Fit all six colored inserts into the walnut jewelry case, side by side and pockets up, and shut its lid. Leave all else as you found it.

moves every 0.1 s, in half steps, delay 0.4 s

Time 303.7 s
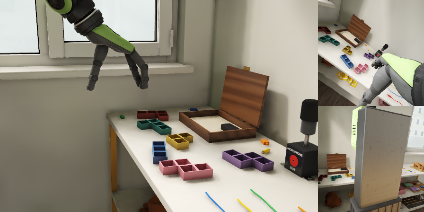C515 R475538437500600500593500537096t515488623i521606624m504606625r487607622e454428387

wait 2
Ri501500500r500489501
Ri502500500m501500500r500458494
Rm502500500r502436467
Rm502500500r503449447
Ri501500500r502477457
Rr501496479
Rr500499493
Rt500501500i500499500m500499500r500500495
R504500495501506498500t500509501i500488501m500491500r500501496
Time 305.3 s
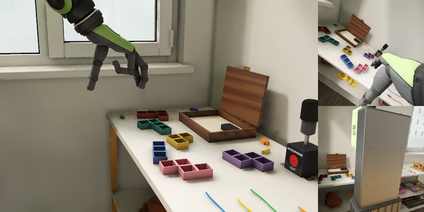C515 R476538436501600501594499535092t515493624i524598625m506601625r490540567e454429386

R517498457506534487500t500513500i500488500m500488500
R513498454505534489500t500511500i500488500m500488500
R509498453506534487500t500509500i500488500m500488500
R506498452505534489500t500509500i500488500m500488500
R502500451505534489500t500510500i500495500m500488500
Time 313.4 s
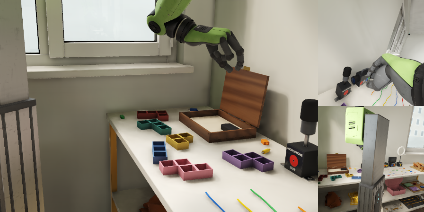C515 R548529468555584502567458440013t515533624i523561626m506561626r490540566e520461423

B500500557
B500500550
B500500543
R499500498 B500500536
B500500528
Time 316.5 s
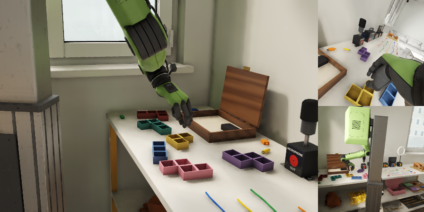C515 R518585506521598504546493411013t515533624i523561626m506561626r490540566e488516460

hold
hold
R499516502499500502500
R499532502501500504500
R500532500501500504500
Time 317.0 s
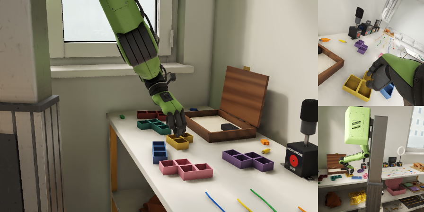C515 R516590507518598502543494410013t515533624i523561626m506561626r490540566e486517462

R498524499501500502500
R498512499
R500504500
hold
Rt500505500i500493499m500494499
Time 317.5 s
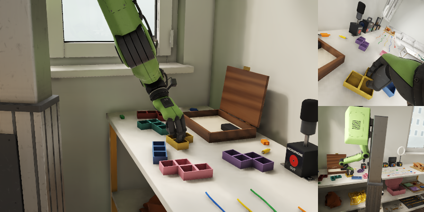C515 R516596507515599503543496410013t515533624i523561626m506561626r490540566e484519464

hold
Rt500505500i500494500m500495500
Ri500498500m500496500
Rt500501500m501500500
Rt500506498i499497499m500498499r500500499
Rt501512496i499494498m500496498r500500497
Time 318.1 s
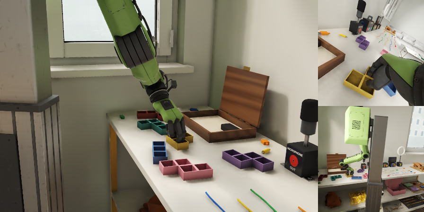C515 R516597507515599503543496410005t515536625i524556625m506556625r490540566e484519464

Rt502515495i498493497m499494497
Rr500500497
Rt502514495i498492497m499493496r500500497
Ri499492497m500493497
Rr500500497
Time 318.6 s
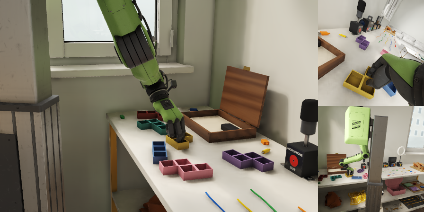C515 R516597507515599503543496410002t515538624i524555626m506555625r490540564e484519464

hold
R498486501r500501497
R498466501499500496500
R507450506499492496500
R520446516499480498500r500501498
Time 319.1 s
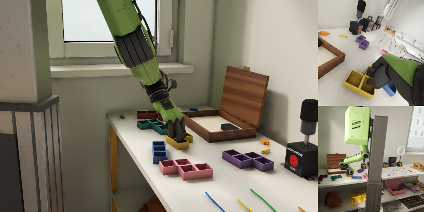C515 R516597507515599503543496410002t515538624i524554625m507555625r490540560e484519464

R532454526500468500500
R540468528501464502500
R543480525501462502500
R543488523499462502500
R541490522499462502500
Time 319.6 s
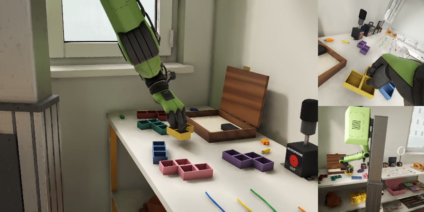C515 R519587509517598504552495415002t515538624i524554625m507555625r490542557e490515461

R542494520500462500500
R542496520500462500500
R540498520500462500500
R538500519500462500500
R536500519502462501500
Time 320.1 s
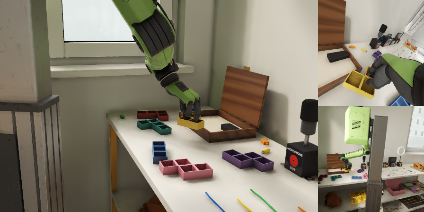C515 R530582516513599510578496438002t515538624i524554625m507555625r490542556e499508459

R535500516502462501500
R533500516502464501500
R532500513500464500500
R530500511500462500500
R527500508500462500500
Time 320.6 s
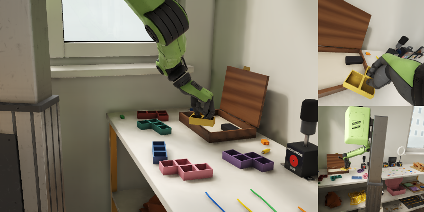C515 R540583522508599514595496469002t515538624i524554625m507555625r490542556e506501457

R526498505500462500500
R520496504500466500500
R513494504498472499500
R507496504498480499500
R503496503
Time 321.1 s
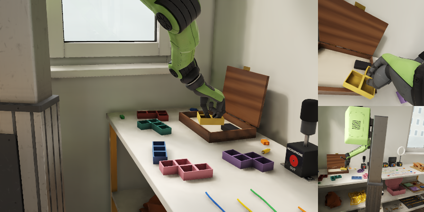C515 R548583525503599516600496504002t515538624i524554625m507555625r490542556e512493456

hold
hold
hold
R509508496500494500500t502514495m499492496r500501500
R519514493500490500500
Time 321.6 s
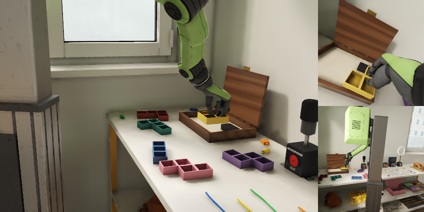C515 R551582525501599515597496523002t515538624i524554625m507555625r490542556e515489456

R517520492500492500500
R507520496500496500500
R502514499
hold
R500500500500500500500
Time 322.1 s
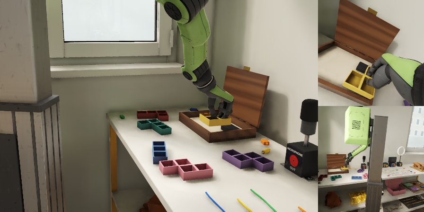C515 R553585524500599515596496527002t515538624i524554625m507555625r490543556e514490456

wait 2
R500500500
R500500500502498501500
R499502502503496503500
R500506500
R500510500
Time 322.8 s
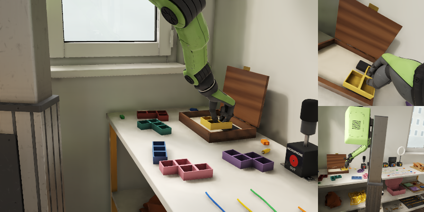C515 R554587524499599515596496528002t515538624i524554625m507555625r490543556e513492456

R500510500
R499510502
R499510502
R500510500
R501510498
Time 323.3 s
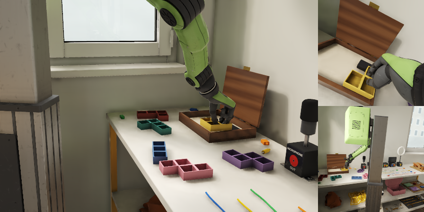C515 R554589524498599516595497530002t515538624i524554625m507555625r490543556e512493456

R501510498
R501510498
R499510498500498500500
R499510498
R501510498500500500500
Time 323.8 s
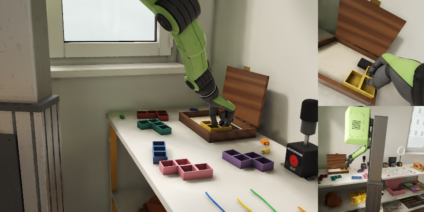C515 R554592524497599516595498530002t515538624i524554625m507555625r490543556e510496457

R500508500
hold
hold
hold
Rt501507498i499496499m499496498
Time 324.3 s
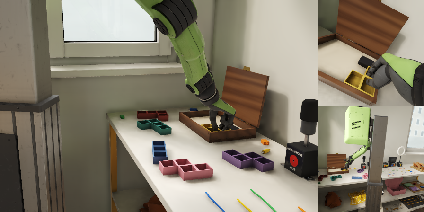C515 R554594524497599516595498530002t515538624i524554625m507555625r490543556e508499458

Rt500501500i500499500m500499500
Rt500499500i500502500m500502500
Rt500498500i500503500m500503500
Rt500497500i500504500m500504500
Rt500496500i500504500
R500502500t500498500m500503500r500499502
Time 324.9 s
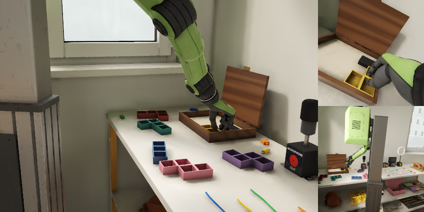C515 R554594524497599516595498530004t515536625i524555626m507556625r490543556e508499458

Ri500502500r500498506
R498500499r500497506
Rr500499505
R500488500
R500470500
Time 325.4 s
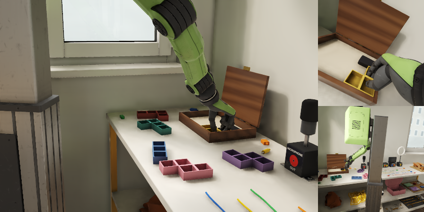C515 R554595524497599516595498530012t515533625i524560626m506560625r490542558e508499458

R506448495499504498500r500500501
R512428487497510495500r500499502
R520424481496518491500
R530434475496524486500r500500502
R535444473496528484500
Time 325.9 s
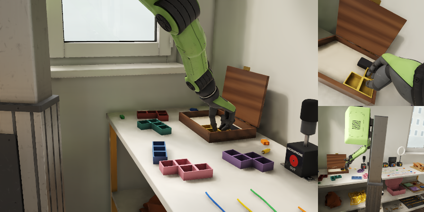C515 R554589523498599516596497529013t515533625i524561626m506561625r490541563e512493456

R537450471497528480500
R539452474498528479500
R538450476500526477500
R533448478501524475500
R532446482503524474500
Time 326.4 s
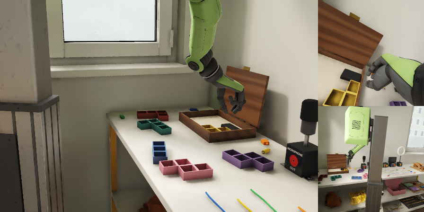C515 R563571517514598512599485508013t515533625i524561626m506561625r490540566e524474458

R529444486505522474500
R524442488506520473500
R516444494505516474500
R511452497507512477500
R506466500504506485500
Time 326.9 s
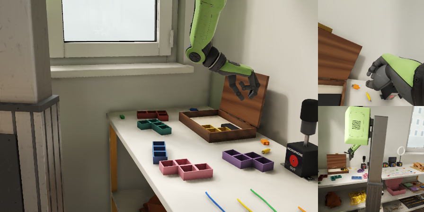C515 R573557511538592508592464486013t515533625i524561626m506561625r490541566e528465464

R502484501502502492500
hold
hold
B499500501
B492500502
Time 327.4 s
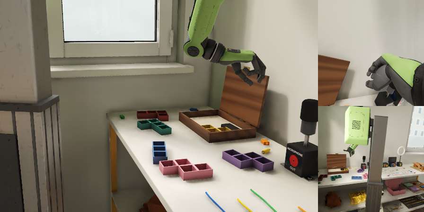C515 R577546510553584508583450476013t515533625i524561626m506561625r490541566e531460469

B480500505
B465500509
B453499513
B444499515
B440499515
B440499514
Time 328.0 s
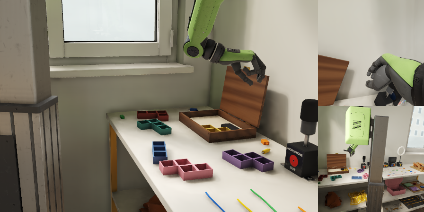C515 R576547507553584508583450477013t515533625i524561626m506561625r490541566e530461462

B445499514
B453499512
B464500509
B478500505
hold
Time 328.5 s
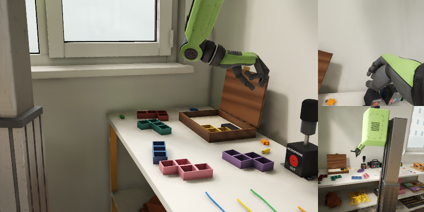C515 R571546485553584512584450481013t515533625i524561626m506561625r490541566e528460439

hold
R507520506496496507500 B500500500
R510536501494492515500
R512550493491486522500
R510558493490482526500
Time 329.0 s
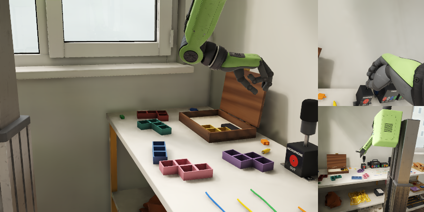C515 R570546475552584513585450483013t515533625i524561626m506561625r490541566e528460431

R504560499490478526500
R499558502490476526500
R496554499493476525500
R493548496495474524500
R489546495497472524500
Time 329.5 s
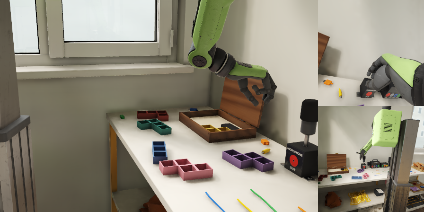C515 R572558475535593512593465496013t515533625i524561626m506561625r490541566e526465426

R489544495498472522500
R488544497500472521500
R487544494503470518500
R488550492506470514500
R490552491507472510500
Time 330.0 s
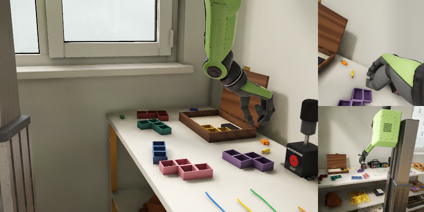C515 R569573475511599512597487521013t515533625i524561626m506561625r490541566e523471420

R492550493507482504500
R494542498504492499500
R498526501502498499500
R500510500
hold
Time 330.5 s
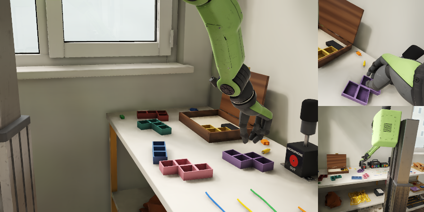C515 R566586472494598516589498546013t515533625i524561626m506561625r490541566e515485416

R500500500
hold
hold
R501508498497500497500
R499516496493500494500
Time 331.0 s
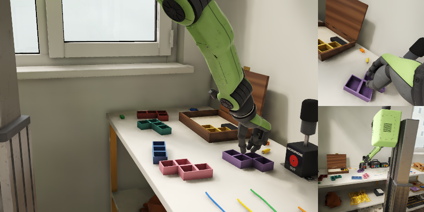C515 R565590472494598518588496547013t515533625i524561626m506561625r490541566e513490417

R499522496495500494500
R499524498
R498520499
R499514502501500498500
R500508500
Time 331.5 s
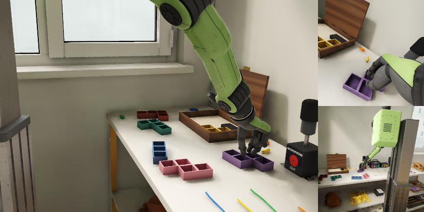C515 R565593472497599515588495547013t515533625i524561626m506561625r490541566e511493418

hold
hold
Rt500505500i500495500m500496500
Rt500506500i500494500m500495500
Rt500506500i500493500m500495500
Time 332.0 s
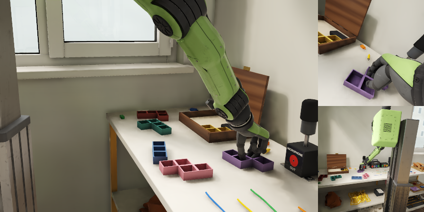C515 R565597472498599515588494547013t515533625i524561626m506561625r490541566e508497419

Rt500506500i499493500m500495500
Rt500502499i499497499m500499500
Rt500508497i499496498m500498498
Rt501514495i498494497m499496497r500500497
Rt502517494i498492497m499493497
Rm499493497r500500497
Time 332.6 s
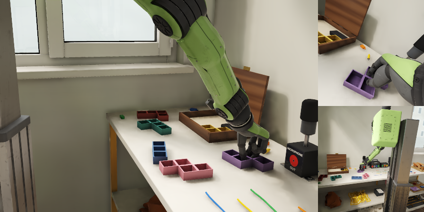C515 R565597472498599515588494547003t515537626i524555627m507556626r490541566e509497419

Rr500500497
hold
Rr500500497
hold
R500496500500500500500r500501497
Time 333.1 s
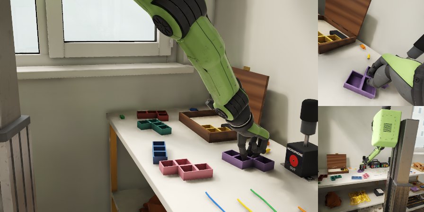C515 R565597472498599515588494547002t515539625i524555626m506556625r490541563e508497419

R500482500
R502464501498502501500
R501450504498508501500r500501498
R496448507498516501500
R491458508499524502500
R488472507502528499500
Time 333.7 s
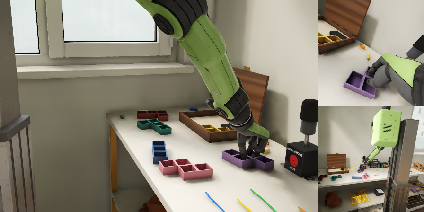C515 R565594472498599515588495547002t515539625i524555626m506556625r490542558e511493418

R488478505502526499500
R491482502501520498500
R494490500501510498500
hold
hold
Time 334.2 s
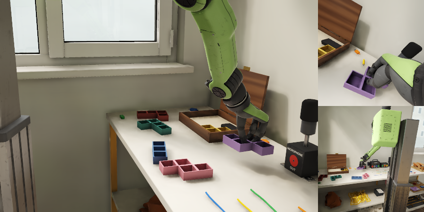C515 R564584473500599515595495530002t515539625i524555626m506556625r490542556e517482416

hold
R507502525501502496500
R513504556503504490500
R507504583503504488500
R498504601503504490500
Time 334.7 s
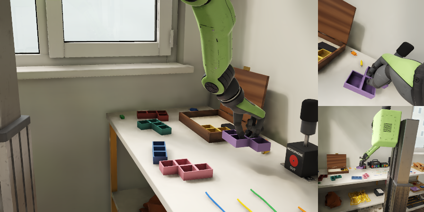C515 R563582474502599515597494523002t515539625i524555626m506556625r490542556e518481416

R489502609502504494500
R481498609501504498500
R473492607
R470490604499500502500
R466488603499498504500
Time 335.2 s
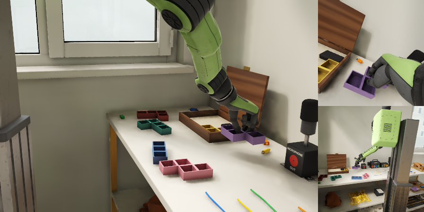C515 R564584495510598517597487520002t515539625i524555626m506556625r490542556e510497427

R464488602498498506500
R460488601498496508500
R459492598498494508500
R465504586500492508500
R472516569500492508500
